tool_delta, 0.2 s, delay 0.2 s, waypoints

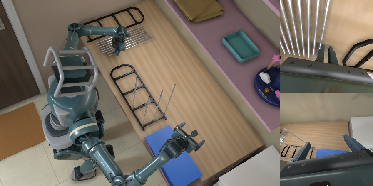R 356 1282 516, 58 57 58, 71 0 -71, 110. L -25 1695 1277, -15 99 -8, 49 0 -87, 13. Base. Camera 1728, 7 87 49, 100 -8 0

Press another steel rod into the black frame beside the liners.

R500501500 L503479520 B500500500
